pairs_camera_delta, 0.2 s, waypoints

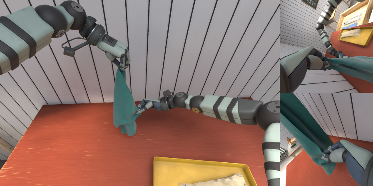R -14 87 601, -78 58 -22, -50 -37 78, 0, tips 14 37 105, 18 43 106, 3 37 105, -10 39 102. L -62 -88 471, 18 57 80, -94 -13 30, 0, tips 11 -39 104, 18 -40 105, 3 -42 106, -11 -38 102. Base. Head -3 42. Camera 1540, 0 -74 -67

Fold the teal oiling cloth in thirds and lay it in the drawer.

R: position x=+2 y=-1 z=-1 rotation rx=+0.7 ry=+0.5 rz=-0.2 grip=+1 thumb thumb_x=+5 thumb_y=+42 thumb_z=-28 index index_x=-4 index_y=-27 index_z=-16 middle middle_x=+2 middle_y=-12 middle_z=-8 ring ring_x=+0 ring_y=+1 ring_z=+0 | L: position x=-1 y=+0 z=+0 rotation rx=-0.5 ry=-1.1 rz=-1.0 thumb thumb_x=+8 thumb_y=-37 thumb_z=-26 index index_x=-3 index_y=+23 index_z=-14 middle middle_x=+1 middle_y=+15 middle_z=-9 ring ring_x=+0 ring_y=+0 ring_z=+0 | base forward=+0 left=+0 turn_left=+0.0 | head pan=-0.1 tilt=+0.0
